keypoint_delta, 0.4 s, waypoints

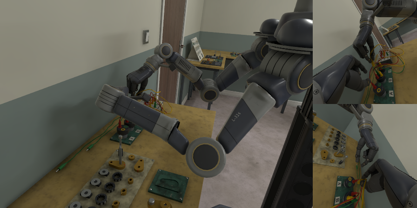R -73 335 814, -19 98 0, -73 -14 -67, 0, tips 15 37 124, 16 55 126, 6 45 64, -11 42 57, -22 41 52. L -103 348 744, 5 86 51, 9 51 -86, 8, tips 15 -31 124, 16 -63 126, 6 -44 74, -10 -40 66, -21 -39 60. Base. Camera 1333, 2 40 91, 100 -6 0

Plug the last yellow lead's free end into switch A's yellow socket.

R433529482551502487548507490t501509497i501491497m500500500r500500500l501499501 L502512473422503473431504483t500500500i500501500m500500500r500500500l500500500 B500500500
